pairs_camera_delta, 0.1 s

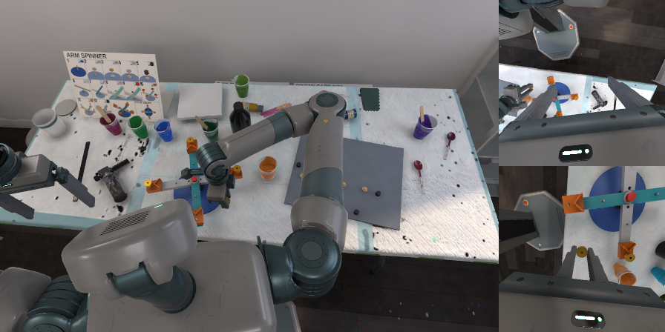R -77 114 1022, 7 51 86, 11 -86 50, 27. L -429 92 696, 7 51 86, -98 19 -3, 128. Base. Camera 1098, -7 -51 -86

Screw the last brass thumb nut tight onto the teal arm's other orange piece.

R: position x=-71 y=+27 z=-6 rotation rx=-1.0 ry=-7.2 rz=-11.1 grip=-27 | L: position x=+0 y=+0 z=+0 rotation rx=+0.1 ry=+0.0 rz=+0.0 | base forward=+0 left=+0 turn_left=+0.0
